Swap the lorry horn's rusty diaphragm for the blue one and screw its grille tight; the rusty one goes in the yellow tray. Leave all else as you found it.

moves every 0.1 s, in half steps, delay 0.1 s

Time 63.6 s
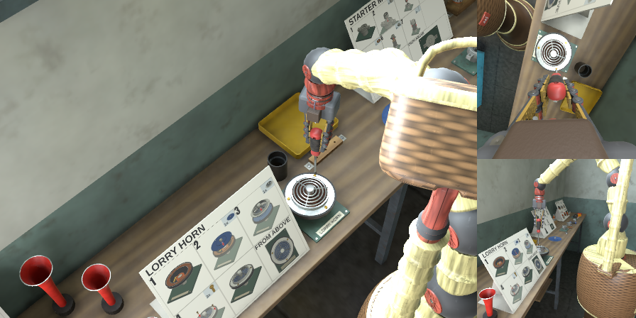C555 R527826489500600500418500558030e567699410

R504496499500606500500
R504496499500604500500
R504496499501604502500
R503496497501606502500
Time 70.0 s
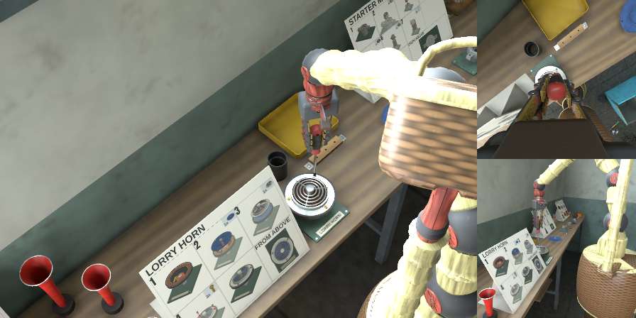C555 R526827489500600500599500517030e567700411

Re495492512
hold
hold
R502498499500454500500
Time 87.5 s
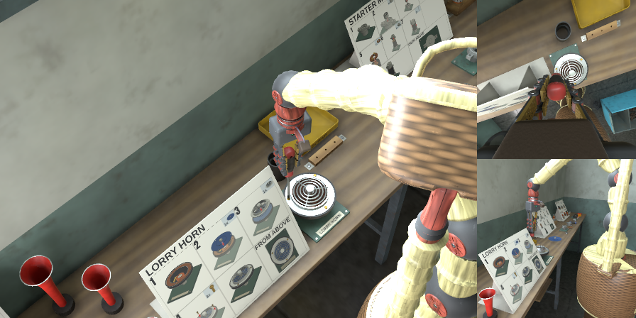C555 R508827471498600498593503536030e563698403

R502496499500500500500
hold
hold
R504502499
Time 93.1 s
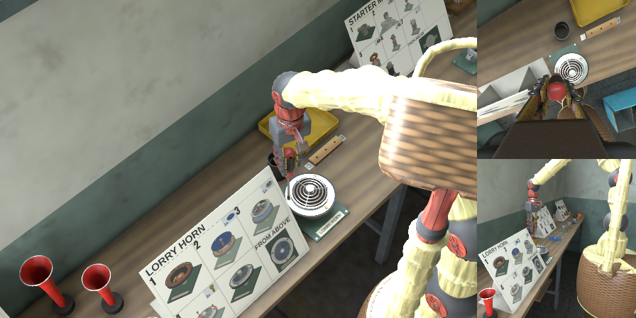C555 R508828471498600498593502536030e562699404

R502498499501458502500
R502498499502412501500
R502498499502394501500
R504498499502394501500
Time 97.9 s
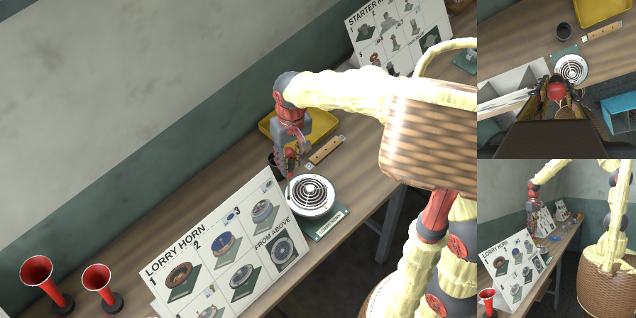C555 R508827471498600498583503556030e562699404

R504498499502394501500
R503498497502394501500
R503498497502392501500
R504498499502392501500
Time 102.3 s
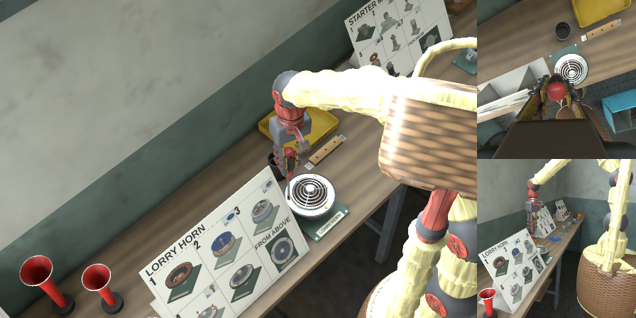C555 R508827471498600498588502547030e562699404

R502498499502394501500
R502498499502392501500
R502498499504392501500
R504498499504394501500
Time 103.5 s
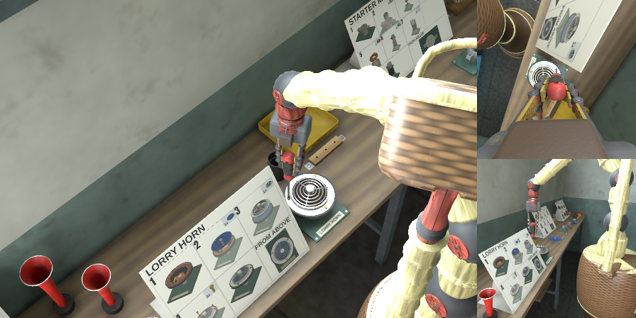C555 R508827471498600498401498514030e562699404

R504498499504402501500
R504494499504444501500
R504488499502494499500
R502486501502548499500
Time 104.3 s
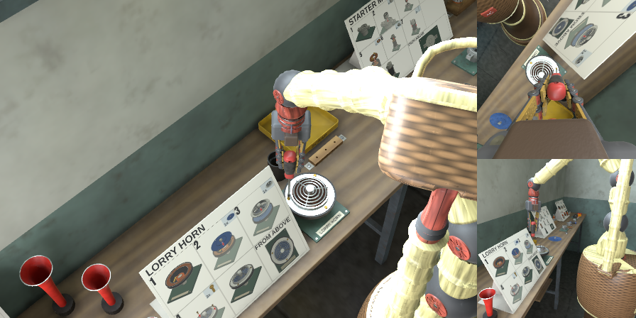C555 R508826471498600498403499522030e563699403

R502496499498606499500
R502498499498606499500
R502496499498604499500
R503496497498604499500
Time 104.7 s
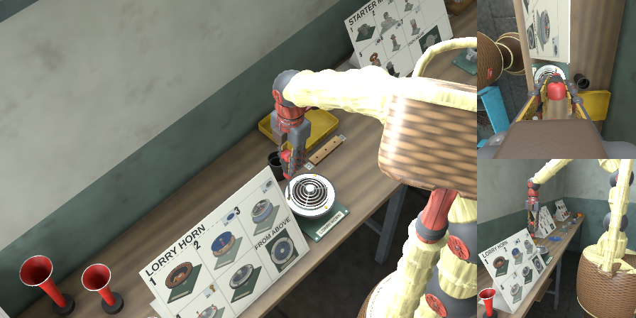C555 R508826471498600498447500585030e563699403

R503496497498606499500
R504496499498606499500
R502496499498606499500
R502496499498606501500
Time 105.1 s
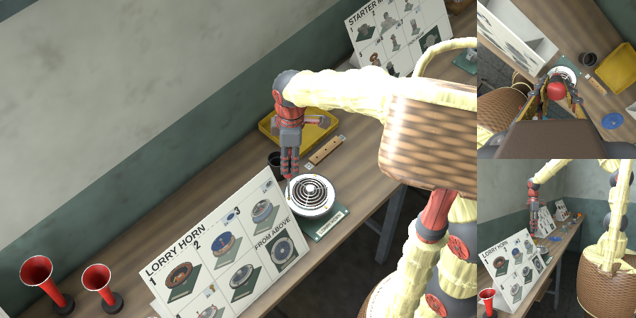C555 R508826471498600498523502597030e563699403

R504496499499606498500
R504496499498606499500
R501496498498598499500
R502498499498562501500
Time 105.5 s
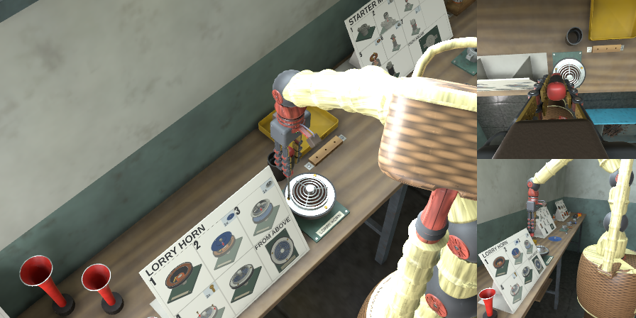C555 R508826471498600498585502552030e563699403

R504496499500522500500
hold
hold
R502502499
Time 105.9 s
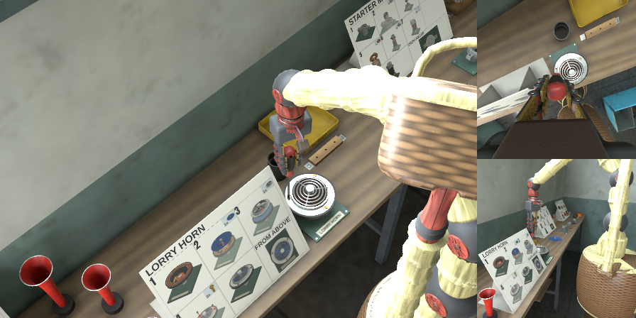C555 R508826471498600498593502536030e563699403

R502506499
R502504499
hold
R502498499
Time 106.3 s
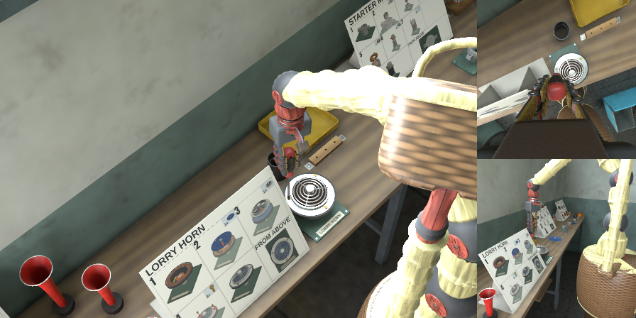C555 R508827472499600498593502536030e562699404

hold
R502498499501494502500
R504498499502456501500
R503498497503416503500
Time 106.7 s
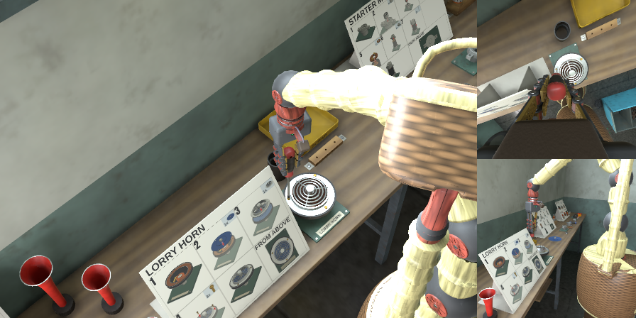C555 R508827472498600498587502548030e562699404

R503498497503396503500
R502498499502394501500
R502498499502394501500
R502498499502392501500
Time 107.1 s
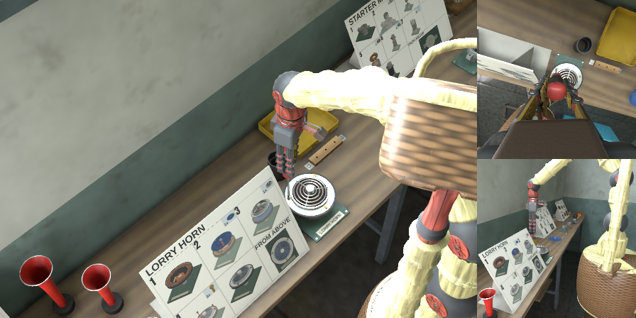C555 R508827472498600498528503596030e562699404

R503498497502392501500
R503498497504392501500
R504498499504392501500
R504498499502392501500
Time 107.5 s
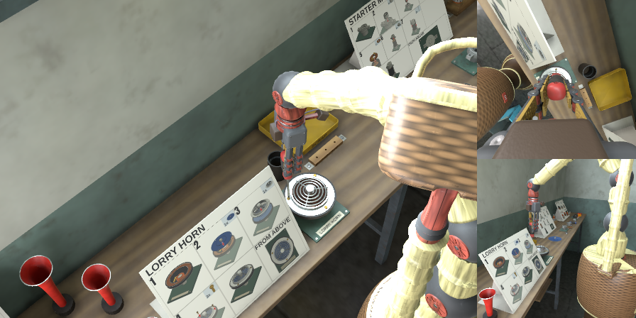C555 R508827471498600498450501587030e563699403

R504498499502394501500
R504498499504394501500
R504500499504392501500
R504500499504392501500
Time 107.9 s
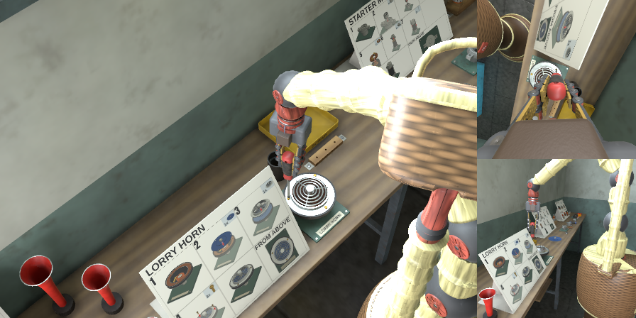C555 R508827471498600498403498524030e563700403

R504500499504392501500
R504498499504400501500
R504494499504442501500
R504488499502494499500
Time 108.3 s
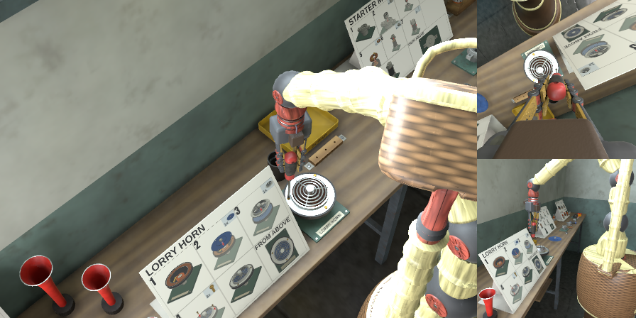C555 R508827471498600498408497461030e563699403

R502486501500548500500
R502490499500588500500
R503496497499604498500
R503498497498604499500
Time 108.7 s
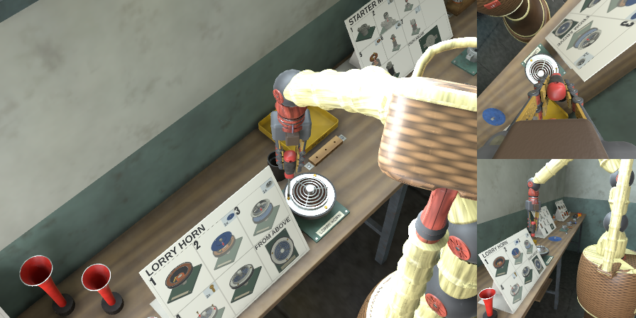C555 R508826471498600499401498513030e563699402

R502498499498604499500
R502496499498606499500
R502496499498606499500
R504496499498606499500
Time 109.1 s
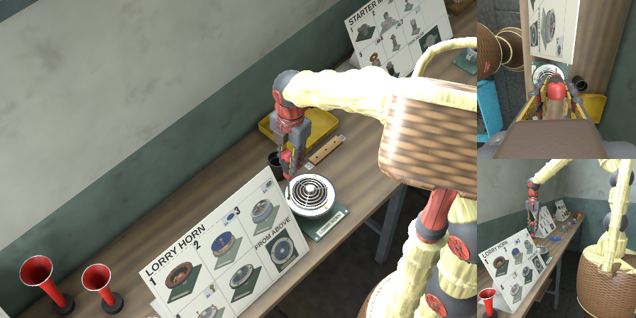C555 R508826471498600499432500573030e563699403

R504496499498606499500
R501496498498604499500
R501496498498604499500
R504496499498606501500
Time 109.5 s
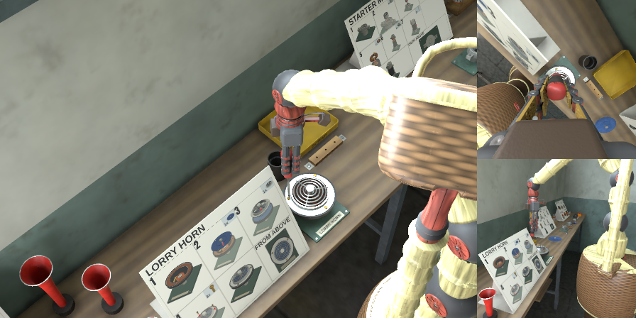C555 R508826471499600498513502599030e563699403

R504496499498606501500
R504496499498606499500
R504496499498606499500
R502496499498598499500
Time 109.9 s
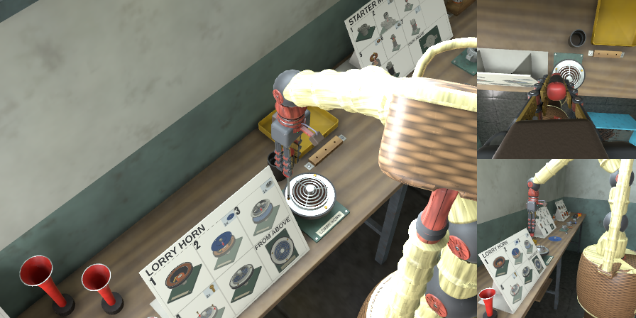C555 R508826471498600498580503560030e563699403

R501496498499562498500
R503496497500522500500
R504496499
hold
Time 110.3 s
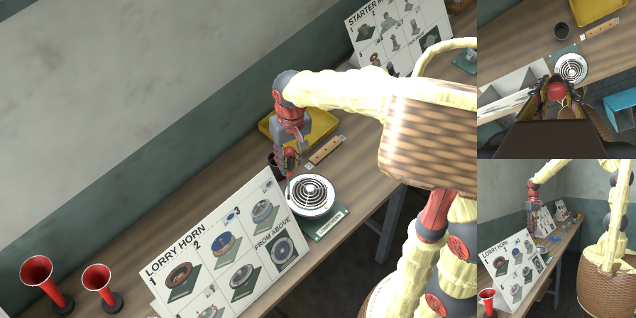C555 R508826471498600498593502536030e563699403

R502498499500500500500
R502502499
R502506499
hold
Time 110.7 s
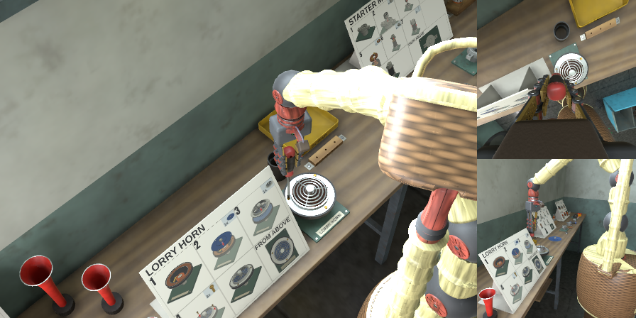C555 R508827472498600498593502536030e563699403

hold
R503496497
R503492497
hold
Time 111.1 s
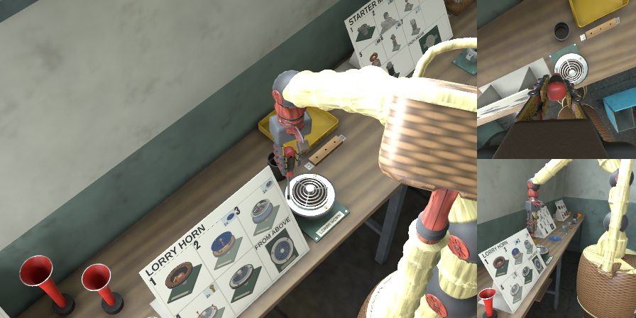C555 R508826471498600498593502536030e563699403

hold
R504494499
hold
hold
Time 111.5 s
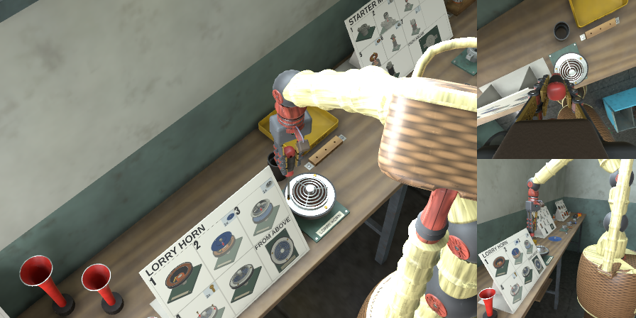C555 R508826471498600498593502536030e563699403

hold
R501502498
R503506497
R503506497
hold
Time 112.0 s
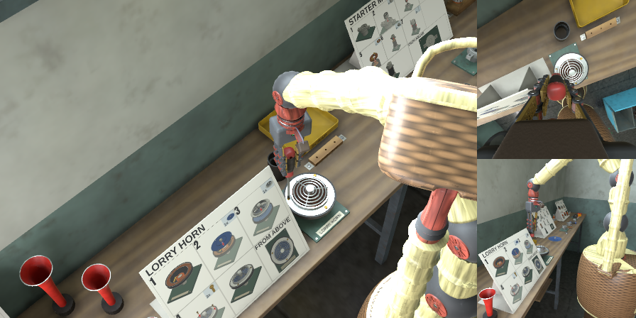C555 R508827471498600498593502536030e563699403

hold
R504498499501456502500
R504498499502412501500
R502498499502394501500
R502498499502394501500
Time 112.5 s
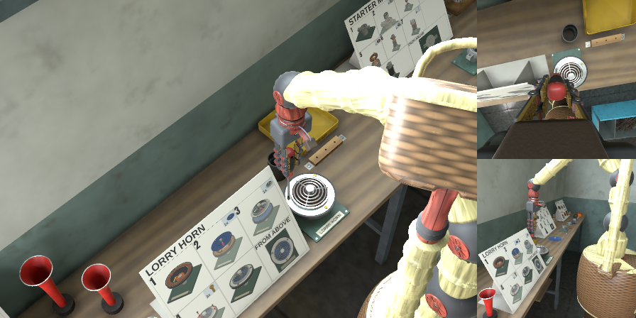C555 R508827471498600498570503571030e563699403

R504498499502394501500
R503498497502392501500
R503498497502392501500
R504498499502392501500
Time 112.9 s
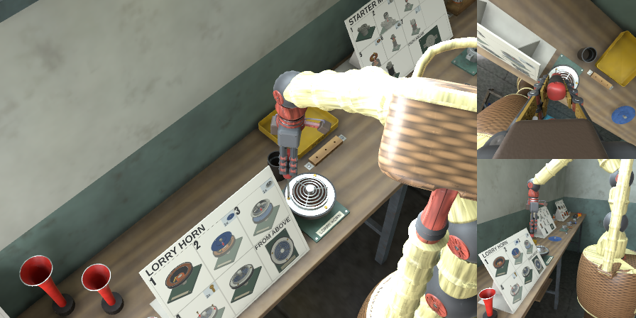C555 R508827471498600498498502600030e563699403

R504498499502392501500
R504500499504392501500
R503500497504394501500
R502500499504394501500
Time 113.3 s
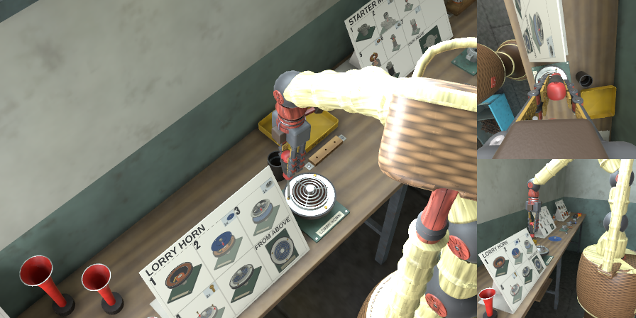C555 R508827471497600498427500568030e563699403

R502500499504392501500
R502500499504392501500
R504500499504392501500
R504498499504400501500
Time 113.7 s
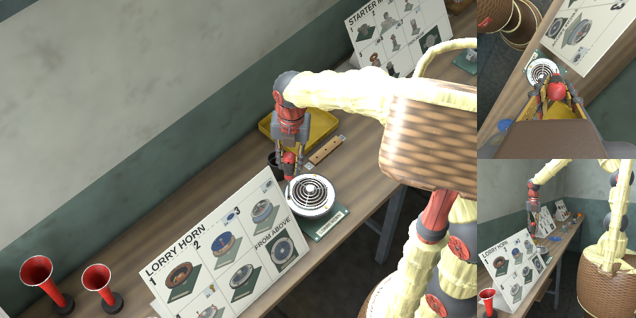C555 R508827471498600498400498495030e563700403

R504494499502444501500
R502488501502494499500
R502488501500548500500
R502490499500586500500
